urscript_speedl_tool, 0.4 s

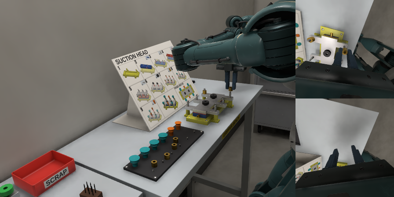R 383 347 1268, 0 100 -1, 98 0 -20, 41. L 318 374 1070, -1 100 0, 83 1 -56, 16. Base. Camera 468, -3 35 94, 100 8 0

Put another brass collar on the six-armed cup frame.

speedl(in_tool([0.000, 0.000, 0.000, 0.00, 0.00, 0.00]), a=5) # right
rq_move(159) # right
speedl(in_tool([-0.001, 0.000, 0.023, 0.00, 0.00, 0.00]), a=5) # left
rq_move(241) # left
set_base([0.000, 0.000, 0.000])
